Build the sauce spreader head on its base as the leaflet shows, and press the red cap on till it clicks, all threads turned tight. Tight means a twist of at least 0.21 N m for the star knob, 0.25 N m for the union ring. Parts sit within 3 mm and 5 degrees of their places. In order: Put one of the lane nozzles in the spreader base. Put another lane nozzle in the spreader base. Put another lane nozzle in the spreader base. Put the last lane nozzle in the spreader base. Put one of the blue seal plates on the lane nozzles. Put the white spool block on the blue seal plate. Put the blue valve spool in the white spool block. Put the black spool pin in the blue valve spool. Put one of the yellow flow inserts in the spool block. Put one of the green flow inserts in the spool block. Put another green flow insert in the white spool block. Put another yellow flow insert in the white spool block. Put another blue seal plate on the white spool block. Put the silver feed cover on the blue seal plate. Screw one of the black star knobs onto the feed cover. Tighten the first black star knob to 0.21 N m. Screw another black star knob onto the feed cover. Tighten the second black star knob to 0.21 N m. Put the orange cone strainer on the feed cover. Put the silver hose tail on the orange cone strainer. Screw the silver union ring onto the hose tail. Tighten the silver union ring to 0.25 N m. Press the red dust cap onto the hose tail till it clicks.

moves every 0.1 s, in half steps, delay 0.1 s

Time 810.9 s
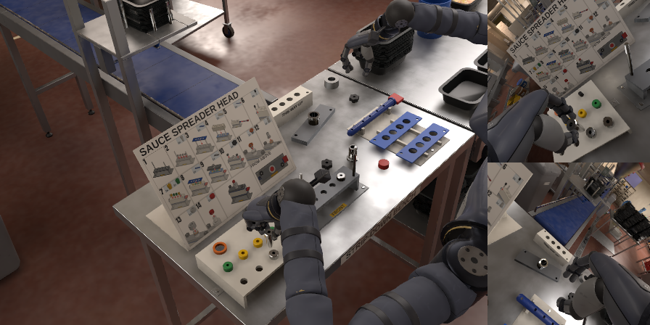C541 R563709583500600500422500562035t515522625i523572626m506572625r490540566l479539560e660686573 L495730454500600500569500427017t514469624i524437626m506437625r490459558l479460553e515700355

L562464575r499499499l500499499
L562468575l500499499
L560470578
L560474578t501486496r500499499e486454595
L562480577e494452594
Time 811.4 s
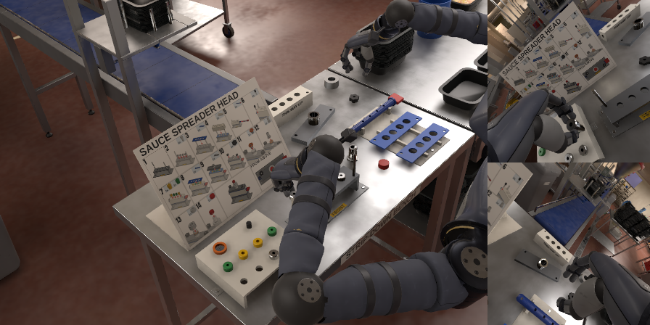C541 R563709583500600500422500562035t515522625i523572626m506572625r490540566l479539560e660686573 L512721475500600500569500427016t515469624i524437625m506438625r490458557l478458551e507688377

L562484577
L563490579
L563498579
L562514577
L558530572e518488596
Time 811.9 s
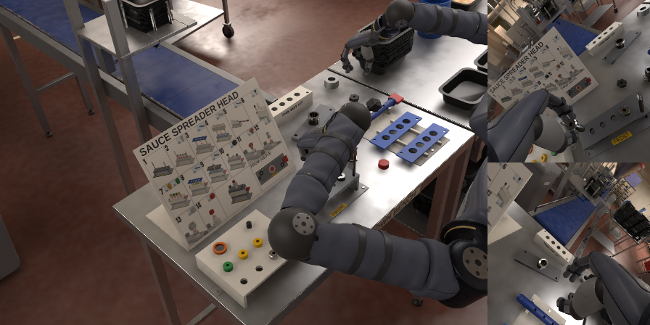C541 R563709584500600500422500562035t515522625i523572626m506572625r490540566l479539560e660686572 L528718496500600500569500427016t515469624i524437625m506438625r490458556l478458551e507678404

L544554556
L530570536
L514568516
L503550503
L500530500
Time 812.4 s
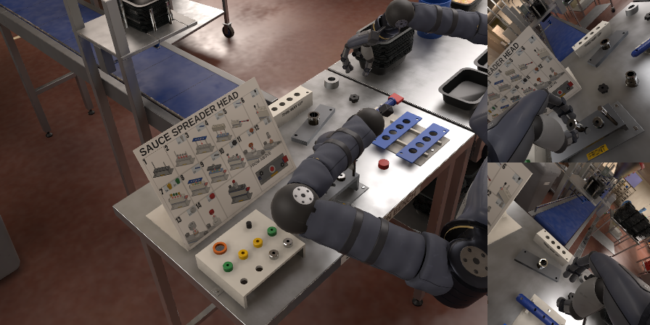C541 R563710584500600500422500562035t515522625i523572626m506572625r490540566l479539560e660686572 L537734507500600500569500427016t515469624i524437625m506438625r490458556l478458551e508681422

L500514500
hold
hold
L499498498
hold
hold
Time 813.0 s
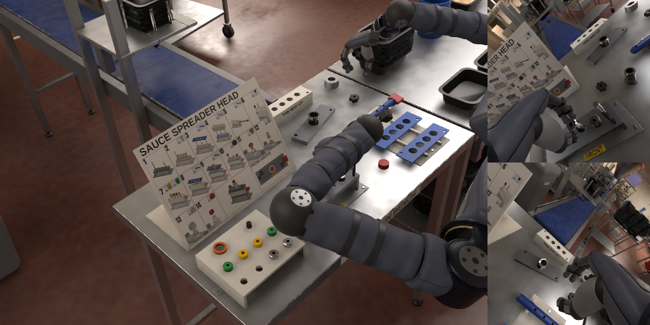C541 R563709584500600500422500562035t515522625i523572626m506572625r490540566l479539560e660686572 L537737507500600500569500427016t515469624i524437625m506438625r490458556l478458551e508684422

hold
L500506500
L500512500
L500520500
L500524500
L500530500e500508506
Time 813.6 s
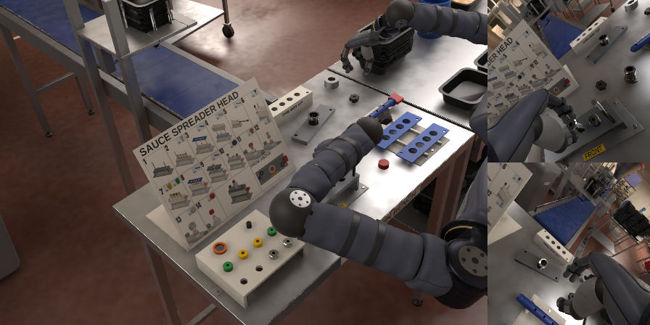C541 R563709584500600500422500562035t515522625i523572626m506572625r490540566l479539560e660686572 L537738507500600500569500427016t515469624i524437625m506438625r490458556l478458551e507685423

L500530500
L502524499500500500500
L502520499
L500514500
hold
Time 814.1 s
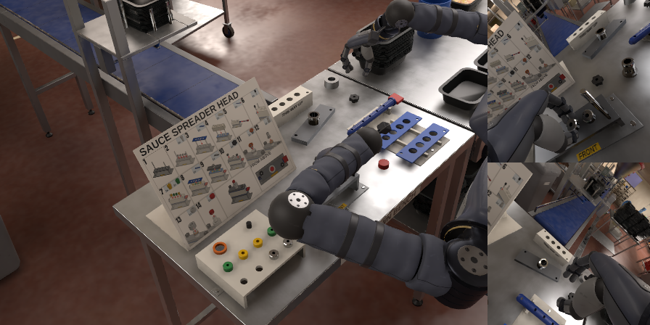C541 R563709584500600500422500562035t515522625i523572626m506572625r490540566l479539560e660686572 L537746507500600500569500427016t515469624i524437625m506438625r490458556l478458551e507688424

L500502500
hold
hold
L499500498500498500500t500493498i500504499m500503499
Lt501500500i500501500m500501500
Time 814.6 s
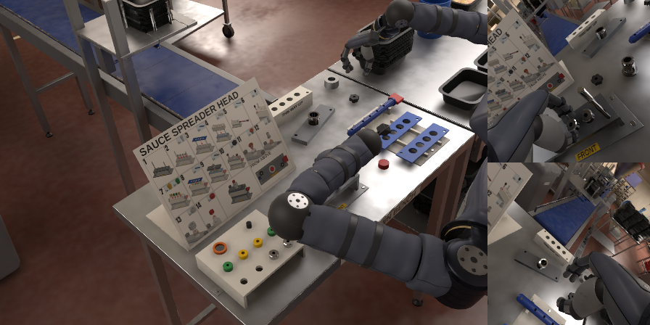C541 R563709583500600500422500562035t515522625i523572626m506572625r490540566l479539560e660686572 L537747507500600500569500427016t515469624i524437625m506438625r490458556l478458551e507688424

L500500500t500502500i500498500m500499500
L500496500t500503500i499497500m500497500
L500478500500502500500t500503500i500496500m500496500
L500454500t500507500i500493500m500492500r500501502l500501501
L492428501i500494500m500493500r500503503l501503503
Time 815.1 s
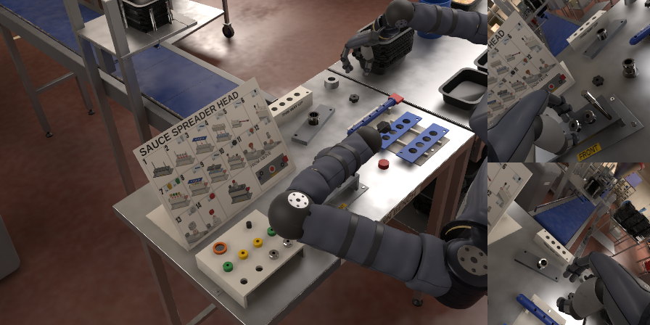C541 R563710584500600500422500562035t515522625i523572626m506572625r490540566l479539560e660686573 L537744507500600500569500428025t515473624i524433626m506434625r490458556l478458551e507687424

L480412499r500501506l501502505
L462414484r500501504l500501503e504462458
L447426466r500500503l500500502
L438444446r500500502l500499503
L433464433r500500502
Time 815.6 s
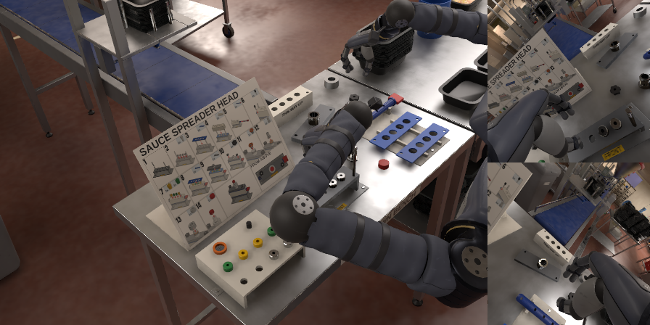C541 R563710584500600500422500562035t515522625i523572626m506572625r490540566l479539560e660686573 L530725504500600500569500427035t514478624i524428626m506428625r490460562l478461556e507679414

L432480425r500500502l500500502
L433492422r500500502l500500501e496518401
L436502419r500500502
L440510418l501500501
L444520416
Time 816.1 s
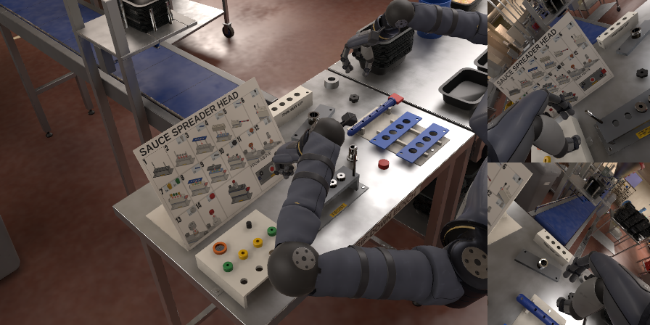C541 R563709584500600500422500562035t515522625i523572626m506572625r490540566l479539560e660686573 L512720484500600501569501427036t514479624i524428626m506428625r490460565l478460559e506684389

L446528417
L451536418
L456546420e529540415
L469558426e533536422
L481568437
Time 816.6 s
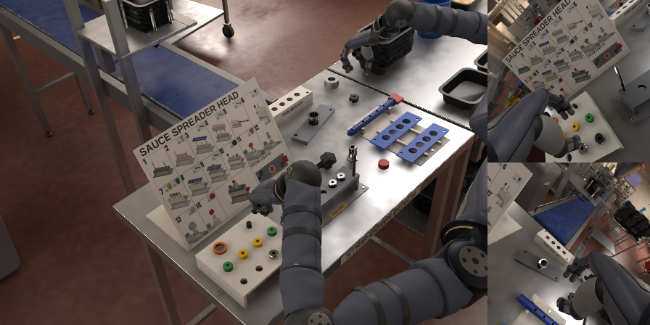C541 R563709583500600500422500562035t515522625i523572626m506572625r490540566l479539560e660686573 L497730460500600500569500428036t514479624i524428626m506428625r490460566l479460559e510695364

L493564458
L501552478
L502530493
hold
hold
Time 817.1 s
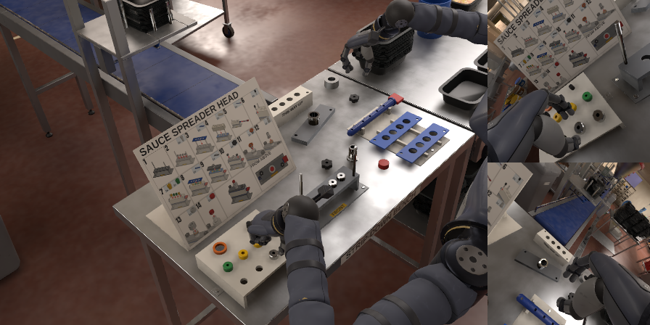C541 R563709584500600500422500562035t515522625i523572626m506572625r490540566l479539560e660686573 L496743452500600500569500427036t514479624i524428626m506428625r490460566l479460559e516702353

hold
L499508498
L499516498
L500524500
L500528500
L502526499
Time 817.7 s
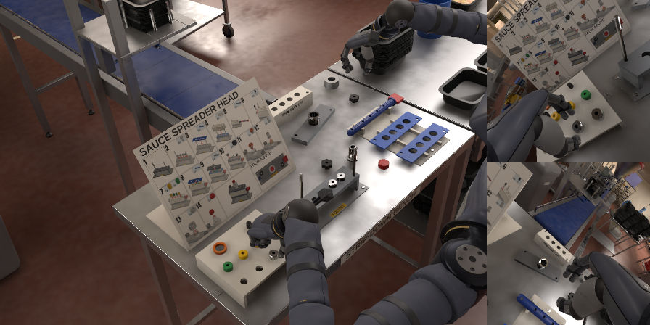C541 R563709583500600500422500562035t515522625i523572626m506572625r490540566l479539560e660686573 L496745452500600500569500428036t514479624i524428626m506428625r490460566l479460559e516703353

L502520499
L500510500
hold
L500500500
hold
Lt501496500i500505500m500504500
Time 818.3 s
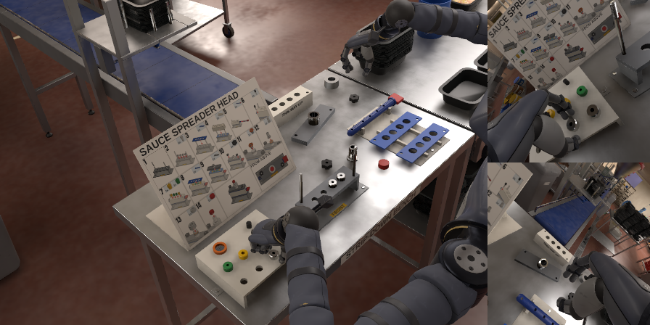C541 R563709583500600500422500562035t515522625i523572626m506572625r490540566l479539560e660686573 L496750452500600500569500428036t514479624i524428626m506428625r490460566l479460559e516705353

Lt501495500i500506500m500505500
Lt500495500i500506500m500505500
Lt500496500i500506500m500505500
Lt500496500i500506500m500505500
Lt500496500i500506500m500505500
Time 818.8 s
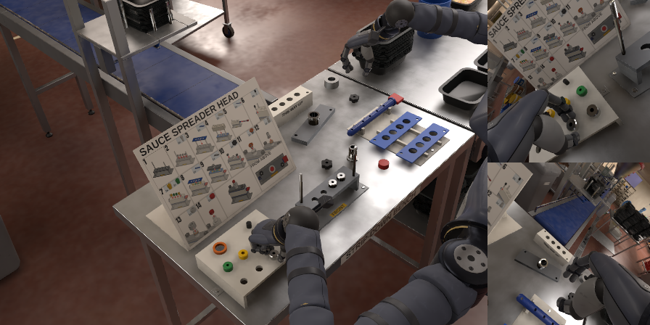C541 R563709583500600500422500562035t515522625i523572626m506572625r490540566l479539560e660686573 L496750452500600500569500428022t515473624i524436626m506435625r490460566l479460559e516705353

Lt500496500i500501499m500505500
Lt500498499i499504499m500501499
Lt501492498i499506498m500503498r500500499l500500499
Lt501490497i499508498m500504498r500500497l500500497
L499496498i499507498
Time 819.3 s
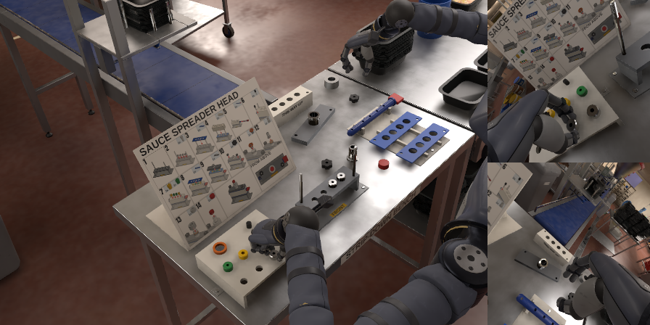C541 R563709584500600500422500562035t515522625i523572626m506572625r490540566l479539560e660686573 L496750452500600500569500428018t515470624i524438626m506437625r490460565l479460559e516705353

L499476498i499507498m499505498r500500497l501500497
L503452501t501490498r500500497
L511430513m500506498l501499498
L518416527t501489497i498507498m500505498r500500497l500500498e483462534
L532422548t501488496i498508498m500505498l500500498e475450554
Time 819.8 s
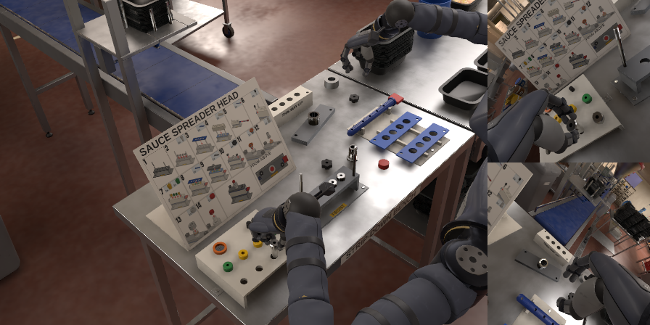C541 R563709583500600500422500562035t515522625i523572626m506572625r490540566l479539560e660686573 L497739453500600500569500428017t515470624i524439626m506438625r490460561l479460555e515702354

L545434565t501486496m500506498r500499497l500500498e468452571
L552446573i499509497l500499498e469454584
L555452576e473452591
L557458579r499499499l500499499e479452595
L559466581e487452598
